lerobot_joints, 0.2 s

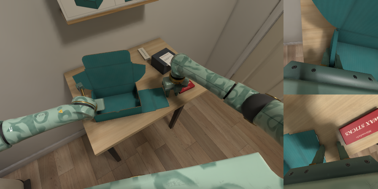R joints 44 31 -52 80 82 -107 67, 490 -240 12, 1 -1 -100, 3 -100 1, 38. L joints 53 34 -86 101 40 -84 105, 491 147 24, 58 4 -81, 2 -100 -3, 10. Torso joints 390. Base. Head -10 55. Camera 115 -14 596, 56 -10 -82, -18 -98 0
{"right_j1.pos": 44.4, "right_j2.pos": 31.1, "right_j3.pos": -51.6, "right_j4.pos": 80.0, "right_j5.pos": 81.6, "right_j6.pos": -107.2, "right_j7.pos": 67.1, "right_grip.pos": 35, "left_j1.pos": 52.9, "left_j2.pos": 34.2, "left_j3.pos": -85.9, "left_j4.pos": 101.2, "left_j5.pos": 39.9, "left_j6.pos": -83.8, "left_j7.pos": 104.9, "left_grip.pos": 9, "t1.pos": 390.3, "forward.pos": 0.0, "left.pos": 0.0, "turn_left.pos": 0.0, "pan.pos": -10.4, "tilt.pos": 55.3}

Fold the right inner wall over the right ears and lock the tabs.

{"right_j1.pos": 44.6, "right_j2.pos": 30.0, "right_j3.pos": -52.2, "right_j4.pos": 79.5, "right_j5.pos": 80.9, "right_j6.pos": -107.2, "right_j7.pos": 67.9, "right_grip.pos": 37, "left_j1.pos": 51.8, "left_j2.pos": 33.5, "left_j3.pos": -86.8, "left_j4.pos": 99.9, "left_j5.pos": 36.0, "left_j6.pos": -82.8, "left_j7.pos": 106.0, "left_grip.pos": 8, "t1.pos": 388.9, "forward.pos": 0.0, "left.pos": 0.1, "turn_left.pos": 0.0, "pan.pos": -10.5, "tilt.pos": 55.3}
